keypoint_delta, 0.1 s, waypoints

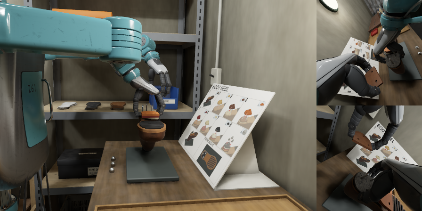R -34 157 828, 0 100 0, 99 0 14, 56, tips 15 9 124, 21 80 125, 4 80 125. L 1 87 924, 0 100 0, -65 0 76, 53, tips 14 -10 124, 23 -78 125, 7 -78 125. Base. Camera 314, 0 15 99, 100 -2 0

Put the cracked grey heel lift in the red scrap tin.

R500491500517501502483501498t501510499i500492499m500495499 L499500500510500487492499510t500489499i499505499m500505498 B500500500
